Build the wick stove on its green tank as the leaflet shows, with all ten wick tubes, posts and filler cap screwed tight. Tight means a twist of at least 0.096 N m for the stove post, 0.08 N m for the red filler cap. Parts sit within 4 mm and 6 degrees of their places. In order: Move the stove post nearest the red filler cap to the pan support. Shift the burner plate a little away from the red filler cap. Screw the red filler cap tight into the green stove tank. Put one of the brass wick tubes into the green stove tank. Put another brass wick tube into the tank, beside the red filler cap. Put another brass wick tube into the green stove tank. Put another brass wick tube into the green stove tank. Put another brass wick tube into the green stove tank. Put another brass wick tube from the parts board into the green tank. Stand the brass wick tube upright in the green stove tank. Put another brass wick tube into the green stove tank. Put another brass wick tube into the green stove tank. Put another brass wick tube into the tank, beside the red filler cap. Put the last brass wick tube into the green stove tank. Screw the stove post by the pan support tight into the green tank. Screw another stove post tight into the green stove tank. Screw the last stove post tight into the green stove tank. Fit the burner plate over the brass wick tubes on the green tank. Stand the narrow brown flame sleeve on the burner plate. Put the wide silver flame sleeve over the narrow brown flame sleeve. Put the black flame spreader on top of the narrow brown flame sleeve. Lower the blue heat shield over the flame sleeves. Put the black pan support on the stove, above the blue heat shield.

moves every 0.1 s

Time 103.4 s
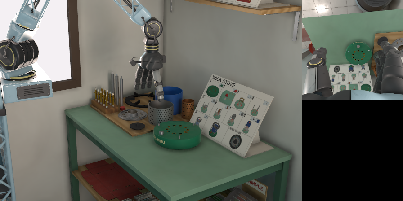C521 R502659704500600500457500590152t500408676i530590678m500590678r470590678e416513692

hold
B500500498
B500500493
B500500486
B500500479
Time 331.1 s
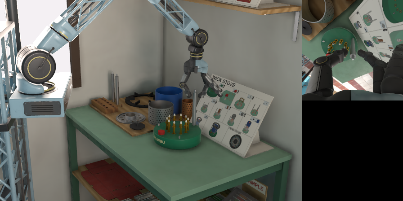C521 R554678750500600500600500502029t500473676i530622659m500525678r470622660e471536712

R500499499500452500500r500503497
R500500500500452500500r500502498
R500500500500453500500
R500500499500453500500r500504496
R500500500500452500500
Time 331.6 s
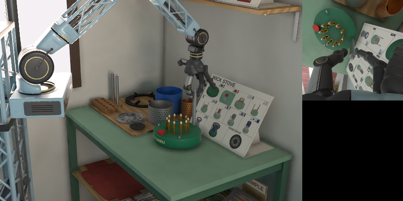C521 R554678750500600500560500580029t500473676i530622659m500525678r470622659e476537701

R500500500500452500500
R500500500500453500500r500503497
R500500500500453500500r500503497
R500500500500453500500
R500500499500452500500
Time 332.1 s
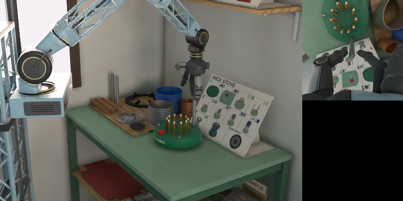C521 R554678750500600500473500596029t500473676i530622659m500525678r470621660e481540691

R500500499500452500500r500503497
R500500500500453500500
R500500500500453500500
R500500500500453500500r500503497
R500500500500454500500
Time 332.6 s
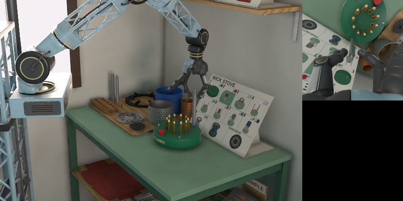C521 R554678750500600500408500538029t500473676i530622659m500525678r470620662e487545681

R500500500500454500500t500503500i500503498m500499501r500505495
R500500500500454500500t500505500m500496501
R500500500500457500500t500505500
R500500500501472500500t500505500m500494500
Rt500505500m500494500
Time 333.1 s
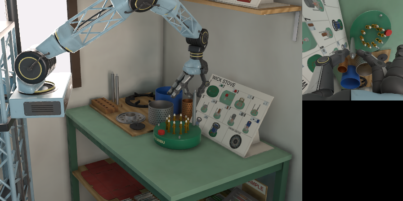C521 R554678750500600500407500463020t500478676i530624657m500521679r470619662e491550672

R499500500500499500500t500503499i500499501m500494498r500505496
Rt500506498i500494505m500490496r500502498
Rt500509496i500493506m500486494r500497502
Rt500510497i500492506r500493505
R500499500i500492506r500494505
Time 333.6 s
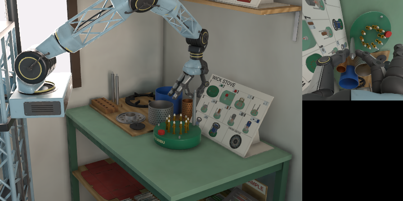C521 R554678750500600500407500462013t500481675i530618663m500517677r470613667e491550672

Rt500509497i500492506r500497502
R500499499500509500500i500492505m500487495r500499500
R500499499500527500500i500492505r500499501
R499499499500541500500i500492505r500495503e494490512
R499499499500546500500i500492505r500494503
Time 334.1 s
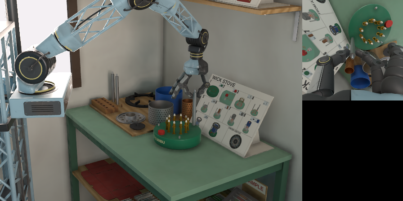C521 R554678750500600500400500497013t500481676i530606671m500517677r470608670e489548675

R499499499500546500500i500492504r500497502
R499499499500546500500i500493503r500496502
R499499500500547500500
R499499499500548501500i500497502r500498501
R499499499500548501500i500498501r500497501
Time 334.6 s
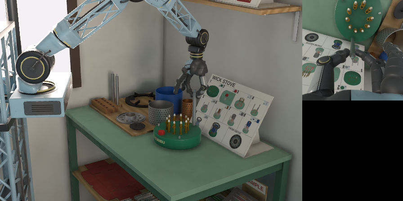C521 R554678750500600500435500576013t500481676i530596675m500517677r470601674e484542685

R499499499500548500500
R499499500500548500500
R499499500500548500500r500496501
R499499500500548501500
R498499500500548500500
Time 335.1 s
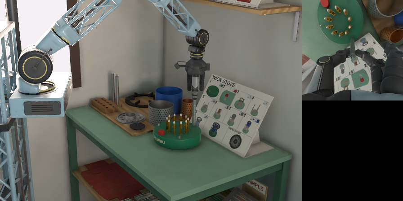C521 R555678749500600500520500598013t500481676i530595676m500517678r470596676e479538696

R498499500500548500500
R498499500500548500500
R499499501500548501500
R499499501500548501500
R499499501500548500500
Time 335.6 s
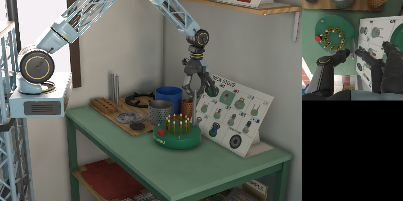C521 R554678749500600500590500544013t500481676i530595676m500517678r470595676e474537706

R499499501500548500500
R499499501500547500500
R499499501500547500500
R499499501500548500500
R500499501500548500500
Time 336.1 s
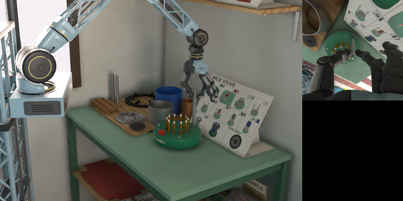C521 R554678749500600500590500456013t500481675i530595676m500517678r470595676e469536717

R500499501500548500500
R500499501500548500500
R500499500500548501500
R500499500500548501500
R500499500500548500500m500488496r500499501
